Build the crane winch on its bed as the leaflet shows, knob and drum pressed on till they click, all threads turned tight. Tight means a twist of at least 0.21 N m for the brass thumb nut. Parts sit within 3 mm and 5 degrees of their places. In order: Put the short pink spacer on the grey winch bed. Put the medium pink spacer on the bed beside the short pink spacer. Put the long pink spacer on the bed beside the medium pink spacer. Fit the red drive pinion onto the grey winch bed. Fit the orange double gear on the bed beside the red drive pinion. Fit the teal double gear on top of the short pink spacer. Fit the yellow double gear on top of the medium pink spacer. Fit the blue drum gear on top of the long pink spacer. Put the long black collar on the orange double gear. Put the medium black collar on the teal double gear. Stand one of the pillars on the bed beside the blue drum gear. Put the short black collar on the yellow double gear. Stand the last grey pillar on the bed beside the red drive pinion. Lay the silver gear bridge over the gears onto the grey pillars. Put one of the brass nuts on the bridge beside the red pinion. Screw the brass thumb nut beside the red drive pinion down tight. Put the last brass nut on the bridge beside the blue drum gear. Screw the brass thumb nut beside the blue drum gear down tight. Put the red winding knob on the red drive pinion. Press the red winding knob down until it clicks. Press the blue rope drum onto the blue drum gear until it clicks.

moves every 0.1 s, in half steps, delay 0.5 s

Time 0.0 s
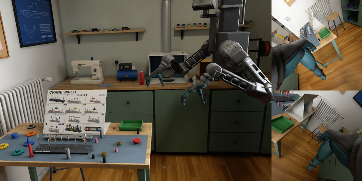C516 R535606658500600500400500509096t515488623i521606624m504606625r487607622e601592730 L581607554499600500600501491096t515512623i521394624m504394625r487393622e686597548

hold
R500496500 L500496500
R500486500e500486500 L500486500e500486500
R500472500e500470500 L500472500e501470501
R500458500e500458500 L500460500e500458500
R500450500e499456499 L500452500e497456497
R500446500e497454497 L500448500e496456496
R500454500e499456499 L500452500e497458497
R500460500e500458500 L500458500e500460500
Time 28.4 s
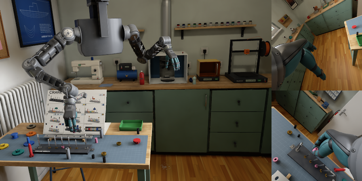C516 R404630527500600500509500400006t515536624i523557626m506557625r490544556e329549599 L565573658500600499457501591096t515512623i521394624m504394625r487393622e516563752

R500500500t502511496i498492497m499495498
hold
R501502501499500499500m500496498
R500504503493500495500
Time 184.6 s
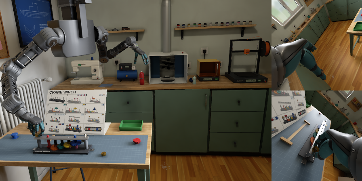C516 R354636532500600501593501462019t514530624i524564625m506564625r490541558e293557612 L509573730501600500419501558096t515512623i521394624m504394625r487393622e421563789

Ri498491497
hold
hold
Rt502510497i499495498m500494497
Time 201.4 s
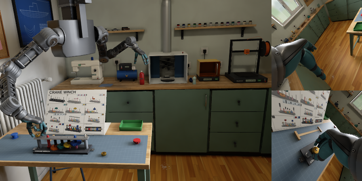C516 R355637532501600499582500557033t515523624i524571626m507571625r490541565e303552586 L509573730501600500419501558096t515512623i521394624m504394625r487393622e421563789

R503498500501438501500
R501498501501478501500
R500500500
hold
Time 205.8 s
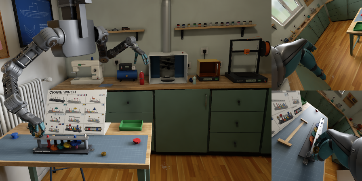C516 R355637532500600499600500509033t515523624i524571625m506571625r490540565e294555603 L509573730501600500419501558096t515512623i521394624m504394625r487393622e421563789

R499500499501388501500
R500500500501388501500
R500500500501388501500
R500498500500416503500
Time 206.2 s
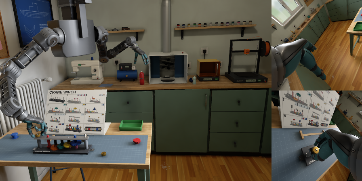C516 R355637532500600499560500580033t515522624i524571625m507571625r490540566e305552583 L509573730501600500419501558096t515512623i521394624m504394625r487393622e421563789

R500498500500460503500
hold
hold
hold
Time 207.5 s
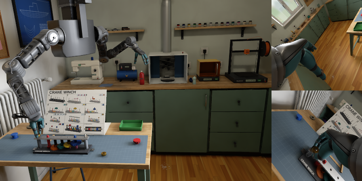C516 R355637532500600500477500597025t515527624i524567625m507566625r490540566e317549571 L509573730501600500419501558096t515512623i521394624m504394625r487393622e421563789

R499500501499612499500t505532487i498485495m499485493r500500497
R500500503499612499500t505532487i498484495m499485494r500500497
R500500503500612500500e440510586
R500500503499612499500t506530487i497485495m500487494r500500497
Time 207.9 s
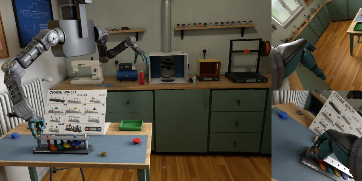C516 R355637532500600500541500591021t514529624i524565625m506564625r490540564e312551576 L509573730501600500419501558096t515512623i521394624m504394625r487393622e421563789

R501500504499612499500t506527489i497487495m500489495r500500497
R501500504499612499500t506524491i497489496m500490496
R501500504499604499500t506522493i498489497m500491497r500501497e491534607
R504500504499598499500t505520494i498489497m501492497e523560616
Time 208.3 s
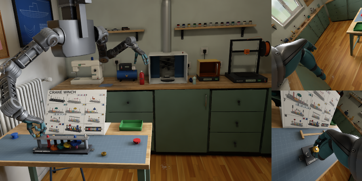C516 R355637532499600500591501541018t513530624i524564625m505562624r490541561e299553591 L509573730501600500419501558096t515512623i521394624m504394625r487393622e421563789

R504500504499594499500t504519494e545570610
R505500503497592500500t504518494i498490497m500492497r500501499
R505500503497582500500t504517495i499491497m500493497r500502499
R505498503499548501500t503517495
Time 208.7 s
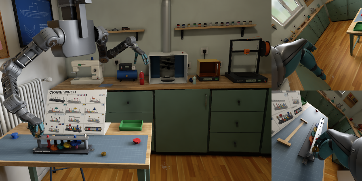C516 R354637532499600501593501462019t515530624i524565625m505563625r490541558e293557612 L509573730501600500419501558096t515512623i521394624m504394625r487393622e421563789

R504498502499516501500t503518495i499490497m500492497
Rt504519494m500491496
R506500500500500500500
hold
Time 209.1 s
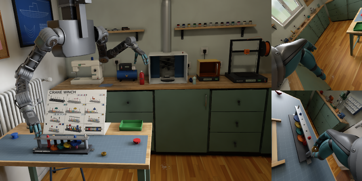C516 R354637532501600500545500411020t515530624i524565625m506564625r490543556e305571633 L509573730501600500419501558096t515512623i521394624m504394625r487393622e421563789

hold
R504498502500494500500t503513496i498493498m500494498
R504500502500484500500t501503500i500498500m500499500
R506500500500454500500t500498500i500501500m500501500e447460453
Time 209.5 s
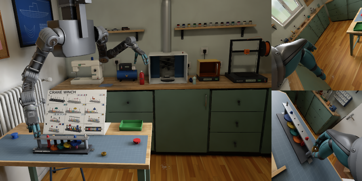C516 R354637532500600500543500409020t514530624i524565625m506563625r490543555e308573635 L509573730501600500419501558096t515512623i521394624m504394625r487393622e421563789

R504500502501424501500t500497500i500503500m500504500
R501500501501410501500t500495500i500506500m500506500r500499501e430424401
R500502500501406499500t501495500m500505500r500498505
R501500499501404499500t501497500i500502500r500497506e494468412
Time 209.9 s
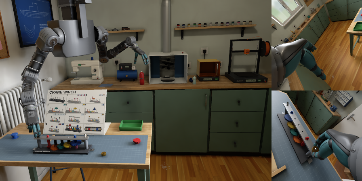C516 R354637532500600500550500414022t514528624i524566625m506564625r490543555e306572634 L509573730501600500419501558096t515512623i521394624m504394625r487393622e421563789

R501498499500396500500r500498506
R501500499501390499500r500499505
R500500497501388499500r500500504
R500498497503388500500
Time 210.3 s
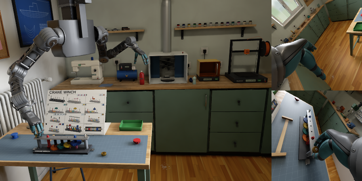C516 R354637533499600500593501463033t515523624i524571625m506570625r490542559e293558615 L509573730501600500419501558096t515512623i521394624m504394625r487393622e421563789

R500498500501386501500
R501498499501386501500r500500501
R499500499501386501500
R499500499501388501500
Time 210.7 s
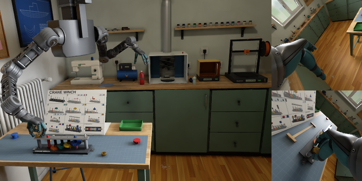C516 R355637532500600499591500541033t515523624i524571625m506571625r490540565e299555596 L509573730501600500419501558096t515512623i521394624m504394625r487393622e421563789

R500498500500388503500
R500498500500400503500
R500500500501442501500
R500500500501482501500
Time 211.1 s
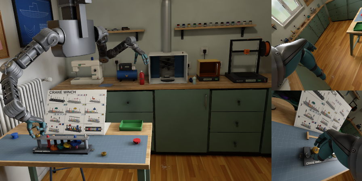C516 R355637532501600500531500595033t515523624i524571625m506571625r490540566e310552578 L509573730501600500419501558096t515512623i521394624m504394625r487393622e421563789

hold
hold
Rt500508500i499495500m500495500
Rt500510500
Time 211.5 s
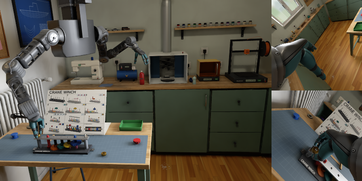C516 R355637532501600500476500597033t515523624i524571625m506571625r490540566e317550572 L509573730501600500419501558096t515512623i521394624m504394625r487393622e421563789

R500500500500502500500t500504500i500495500m500495500
R500500500500510500500t500498500i500495500m500495500
R500500500500546500500t500508498i500496499m500497499
R500500500500584500500t503527491i498490496m500490495r500500498
R499500499500602500500t505541481i497483493m499483491r500500497
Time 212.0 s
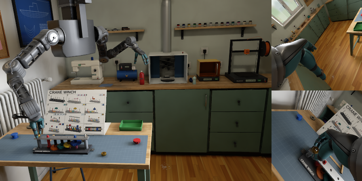C516 R355637532500600500475500597025t515527625i524567625m506567625r490540566e318550572 L509573730501600500419501558096t515512623i521394624m504394625r487393622e421563789

R499500501499606499500t507542478i497480492m499481490r500500497
R500500503499606499500t507541479m499480491r500500497
R503500503499604499500r500500497
R501500501500588500500t508538481i496481493m499481491r500500497
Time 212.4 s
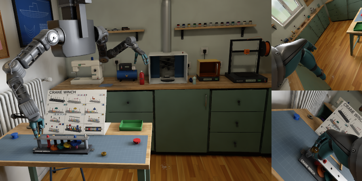C516 R355637532500600500498500600022t514528624i524565625m506565625r490540566e315551574 L509573730501600500419501558096t515512623i521394624m504394625r487393622e421563789

R501500501499568499500t507535484i496483494m499483492r500500497e463504555
R501500501499560499500t508531487i497485495m499485494r500501497
R501500501499558499500t506529488i498486495m499486494r500501497
R503500503500558500500t506527490i498487496m499487495
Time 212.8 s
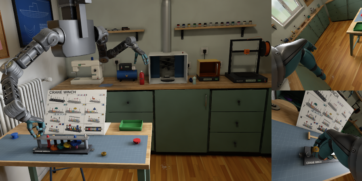C516 R355637532500600500569500572018t513531624i525564625m507564625r490540562e304553586 L509573730501600500419501558096t515512623i521394624m504394625r487393622e421563789

R503500503500558500500t505525490i498488496m499488495r500501499
R501500501499558499500t506524491m499489495r500501499
R503500500499558499500r500501499
R503500500500558500500t506526490i497487496m500488495r500501499
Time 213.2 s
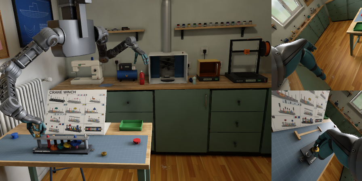C516 R354637532500600500597500522019t514531624i524564625m506564625r490541558e297555597 L509573730501600500419501558096t515512623i521394624m504394625r487393622e421563789

R503500500499558501500t506528489i497486496m500487495
R503500500497558500500t506529488i497486495
R503500500499558499500
R503498500500558500500t507528489
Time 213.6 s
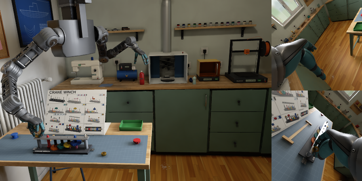C516 R354637532500600500599500484019t514530624i524564625m505564625r490542556e294556608 L509573730501600500419501558096t515512623i521394624m504394625r487393622e421563789

R503498500500560500500
R501500499499560499500
R501498499500556500500
R500498497499536501500t510527490i498488496
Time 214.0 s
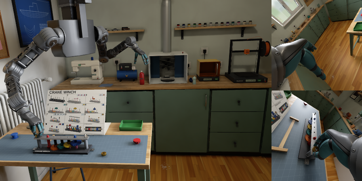C516 R354637532500600500583500445019t513531624i524564625m506564625r490543555e293558618 L509573730501600500419501558096t515512623i521394624m504394625r487393622e421563789

R500498497499514501500
Rt513527490
hold
Rt510520494i498492498m500490496
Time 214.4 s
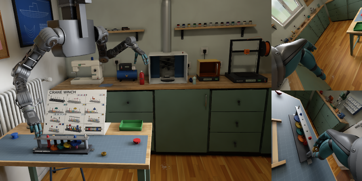C516 R355637533501600500553500415018t511531624i524563625m506565625r490543555e302569631 L509573730501600500419501558096t515512623i521394624m504394625r487393622e421563789

R499500499500498500500t503507499i499497500m500496499
R499500499500488500500t499499500i500501500m500501500
R499500499500460500500t499498500i500503500m500503500e451458455
R499500499501432501500t500496500i500505500m500505500
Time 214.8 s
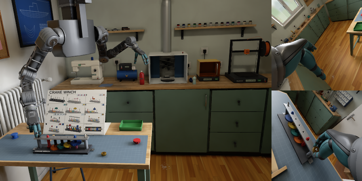C516 R355637533500600500544500410019t511530624i524563625m506565625r490543555e304571633 L509573730501600500419501558096t515512623i521394624m504394625r487393622e421563789

R499500499501420501500t502494500i500508500m500507500r500498504e435418400
R499500499503418500500t504495500i500505500m500503500r500499505e464436409
R500502503501414499500t504498500r500500506
R500500500501410499500r500499506
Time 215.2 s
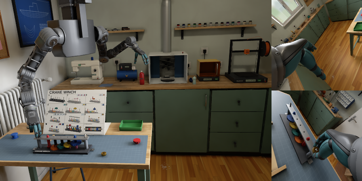C516 R355637533500600500556500417023t510528624i524564625m506567625r490543555e299566629 L509573730501600500419501558096t515512623i521394624m504394625r487393622e421563789

R501500499501408499500m500499500
R501498499501406499500r500499503
R500498500501426499500
R499498499503464500500r500500501
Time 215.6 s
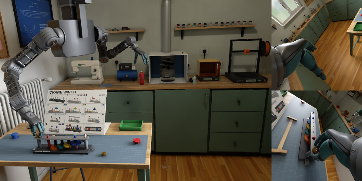C516 R354637532499600500593501464034t514522624i524571625m506572625r490542561e291553609 L509573730501600500419501558096t515512623i521394624m504394625r487393622e421563789

R499502501501490501500
hold
hold
R500500500500502500500t500505500i499490500m500495500
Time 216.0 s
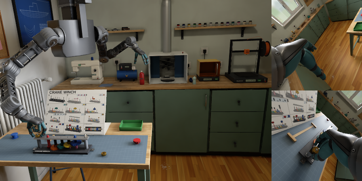C516 R355637532501600499597500526033t515523624i524571625m506571625r490540565e296552595 L509573730501600500419501558096t515512623i521394624m504394625r487393622e421563789

hold
R501500501500502500500i500495500m500495500
R500500500500506500500t500504500i500501500m500495500
R500500500500524500500t501509498i499495498m500496498
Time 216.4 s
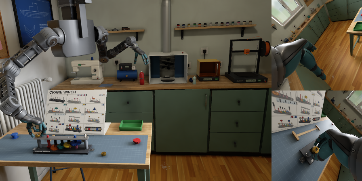C516 R355637532500600500595500530033t515523624i524571625m506571625r490540566e297552594 L509573730501600500419501558096t515512623i521394624m504394625r487393622e421563789

R500500500500544500500t503524492i498486496m500489495r500500498
R499500501500552500500t504530488i498483494m499487493r500500497
R500500500500554500500
R500500500499554499500t507530488i497483494m499485493r500500497
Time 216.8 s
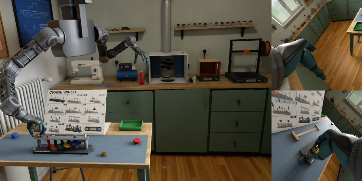C516 R355637532500600500597500526023t515527625i524565626m506565626r490540566e297552594 L509573730501600500419501558096t515512623i521394624m504394625r487393622e421563789

R501498499499554499500t510532487i496483494m500483493r500500497e481494539
R501498499500556500500t512534485i496483494m500482492
R500500497499556501500t515533486i496485494r500500497
R499500499499556501500t516529489i496487495m498485494
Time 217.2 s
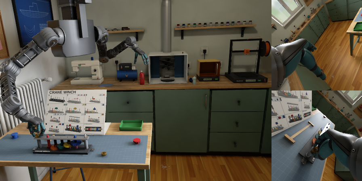C516 R355637532500600500599500488018t510530623i525561625m506564624r490541563e293553603 L509573730501600500419501558096t515512623i521394624m504394625r487393622e421563789

R497498497499556499500t518525491i496490496m498487495r500501497
R497498497499556499500t519522493i497491497m498488496
R500500500500556500500t519519494m500491496
R503500503501556501500t517516495i497489496m500493497r500501499
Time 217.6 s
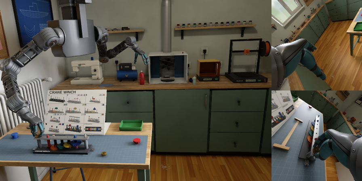C516 R355637533500600500589500455017t506530623i525559625m508565625r490541560e290552610 L509573730501600500419501558096t515512623i521394624m504394625r487393622e421563789

R505500506501552499500t515514496i497489496m500497499
R508500509501534499500t514512497i497489497m500499500r499501499
Rt513517495i497486496m500496499
Rt513522492i497484494m500493497
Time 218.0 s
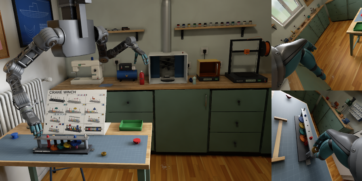C516 R354637531500600499560499420015t509531623i525564626m506560623r490542557e293559621 L509573730501600500419501558096t515512623i521394624m504394625r487393622e421563789

Rt514522492i497483494
Rt511517495i498487496m500495498
R505502503501496501500t504506499i499496499m500498500
R507502505501488501500t500499500i500501500m500501500
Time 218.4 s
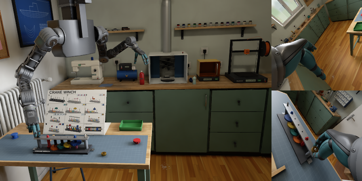C516 R354637532500600500543499410019t512529624i524564626m506562624r489543556e301568631 L509573730501600500419501558096t515512623i521394624m504394625r487393622e421563789

R507502505501462499500t500497500i500504500m500504500
R504502504501436499500t501495500i500505500m500506500e435422419
R500502503503426500500t503494500i500507499m500507500r500498504
R500502503503426500500t503496500i500504499r501497506e466426405
R500502500501426501500t503499501r501498507
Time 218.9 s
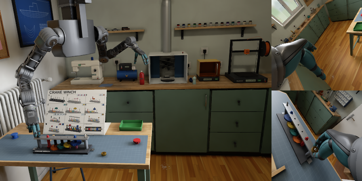C516 R354637532499600499547500412020t511528624i524565626m506562625r489543556e299567629 L509573730501600500419501558096t515512623i521394624m504394625r487393622e421563789

R500500500500420500500r500500506
R500498500501414499500t501501500i500499500
R501498499501410499500r500500502
R500500497503410500500r500500501
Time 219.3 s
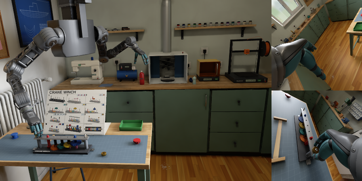C516 R355637532499600500580500439033t512523624i524571625m506569625r489541558e288550611 L509573730501600500419501558096t515512623i521394624m504394625r487393622e421563789

R500500497503440500500
R499498499
R498502504501496501500
hold
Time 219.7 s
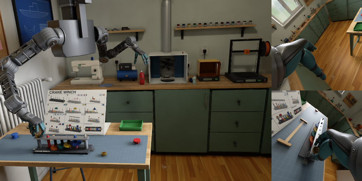C516 R354637532500600499600500495033t515523624i524571625m506571625r490540565e293549598 L509573730501600500419501558096t515512623i521394624m504394625r487393622e421563789

Rt500504500i500496500m500496500
Ri500497500m500497500
R500500500500502500500t501516496i499493498m500494498r500500499
Rt500504500i500496500m501496500r500500501
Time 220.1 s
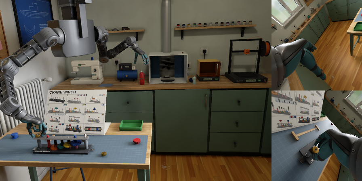C516 R355637532500600500595500530033t515523624i524571625m506571625r490540566e296549592 L509573730501600500419501558096t515512623i521394624m504394625r487393622e421563789

R500498500500506500500t500497501r500500501
R501498501500522500500t501507499i499498500m500499500r501500500
R501500501500542500500t503526491i498491497m499491496r500500497
R499502501499552499500t505541480i497484493m499484492
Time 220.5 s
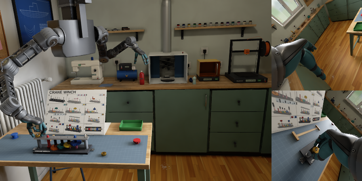C516 R355637532500600500595500530026t515526624i524568625m506568625r490540566e296549592 L509573730501600500419501558096t515512623i521394624m504394625r487393622e421563789

R501500501499554499500t507541479i498482493m499482492r500500497
R503500500500554500500t509541479i498480493m499480491r500500497e478490536
R504498499500554500500
R504500499497556500500t512539480r500500497
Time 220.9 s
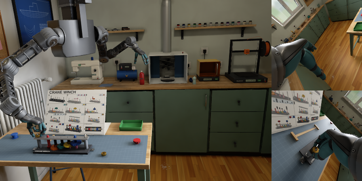C516 R355637532500600500598500519022t514528624i523565625m506565624r490540566e294549595 L509573730501600500419501558096t515512623i521394624m504394625r487393622e421563789

R503500500497556500500t513537482i495485494m500481492
R501498499500554500500t516534485i496488496m500483493r500501497
R500500497500554500500t518530487i496490496m499484493r500501497
R500500497499556499500t521528489i497492497m499485494
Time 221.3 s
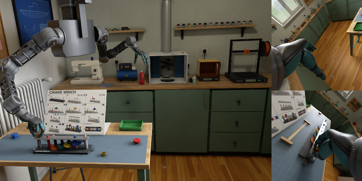C516 R354637532500600501598500479017t510532623i525563624m505565624r490540562e290548603 L509573730501600500419501558096t515512623i521394624m504394625r487393622e421562789

R501498501499556499500t520524491m500490496r500501498
R504498504500556500500t520521492i497488496m500493497
R509500508500554500500t518518493m500496498r500502499
R512500508501536499500t518517494m500498499
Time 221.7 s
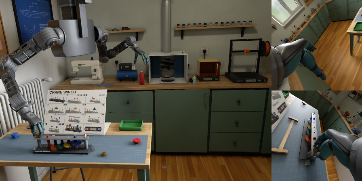C516 R354637532500600500579500439015t505533622i525563625m506563624r490541558e287548610 L509573730501600500419501558096t515512623i521394624m504394625r487393622e421562789

hold
Rt518517493i498485495
Rt518516494i498486496m500498500
R515500508501500499500t513513496i498489497
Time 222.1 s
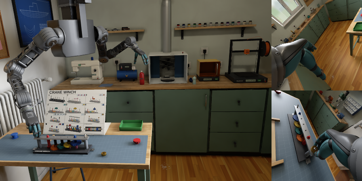C516 R353637531500600499553500415013t508535622i524566625m506559623r490542556e295562626 L509573730501600500419501558096t515512623i521394624m504394625r487393622e421562789

Rt506505499i499496499m500499500
Rt500499500i500501500m500502500
Rt501497500i500503500m500504500
Rt502495500i500505500m500506500
